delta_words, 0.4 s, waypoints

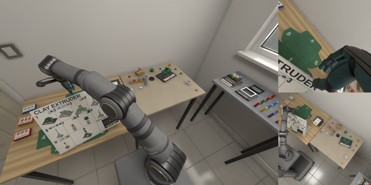R -371 459 431, 9 98 -15, -40 17 90, 24, tips 13 19 104, 17 55 107, 4 57 105. Base. Camera 750, 0 74 67, 100 0 0

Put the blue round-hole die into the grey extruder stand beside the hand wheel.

R left 1 up 3 open 2t500501500i500504499m500502500 B500500500
